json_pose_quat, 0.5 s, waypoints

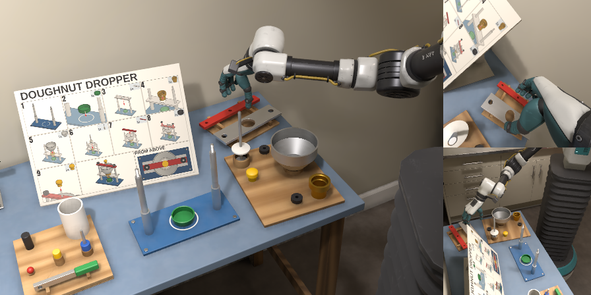R 459 -593 148, 0 1 -100, 72 -70 0, 71, tips 15 4 124, 21 90 125, 4 90 126, -13 90 121, -27 91 108. Base. Camera 396 665 1000, 7 -77 -63, -100 -5 -5
{"arm": {"position": [0.459, -0.593, 0.148], "rotation": [0.003, -0.921, -0.389, -0.002], "gripper": 0.071, "thumb": [0.015, 0.004, 0.124], "index": [0.021, 0.090, 0.125], "middle": [0.004, 0.090, 0.126], "ring": [-0.013, 0.090, 0.121], "little": [-0.027, 0.091, 0.108]}, "base": [0.000, 0.000, 0.000]}

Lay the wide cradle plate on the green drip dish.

{"arm": {"position": [0.430, -0.635, 0.074], "rotation": [0.002, -0.934, -0.357, 0.001], "thumb": [0.015, 0.003, 0.124], "little": [-0.028, 0.093, 0.108]}}
